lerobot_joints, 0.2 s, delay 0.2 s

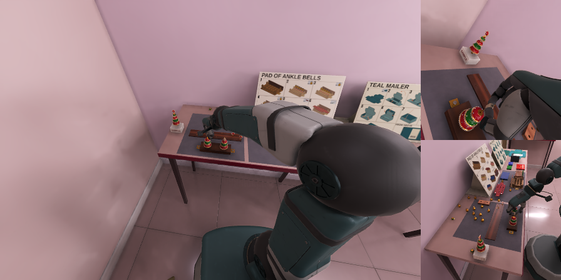R joints -20 3 119 17 0, 528 187 94, 7 2 -100, 94 34 7, 0, tips 18 35 106, 19 56 108, 6 44 66. Torso joints 476. Base. Camera 21 173 579, 70 0 -71, 0 -100 0
{"j1.pos": -20.0, "j2.pos": 2.7, "j3.pos": 118.7, "j4.pos": 17.3, "j5.pos": -0.2, "grip.pos": 0, "thumb_x.pos": 17.7, "thumb_y.pos": 34.8, "thumb_z.pos": 106.2, "index_x.pos": 18.6, "index_y.pos": 55.8, "index_z.pos": 108.0, "middle_x.pos": 6.5, "middle_y.pos": 44.4, "middle_z.pos": 66.4, "t1.pos": 475.8, "forward.pos": 0.0, "left.pos": 0.0, "turn_left.pos": 0.0}

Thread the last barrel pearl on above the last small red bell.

{"j1.pos": -20.0, "j2.pos": 4.2, "j3.pos": 120.5, "j4.pos": 14.1, "j5.pos": -0.2, "grip.pos": 0, "thumb_x.pos": 17.7, "thumb_y.pos": 36.3, "thumb_z.pos": 105.7, "index_x.pos": 18.6, "index_y.pos": 54.3, "index_z.pos": 107.5, "middle_x.pos": 6.5, "middle_y.pos": 44.4, "middle_z.pos": 66.3, "t1.pos": 475.9, "forward.pos": 0.0, "left.pos": 0.0, "turn_left.pos": 0.0}
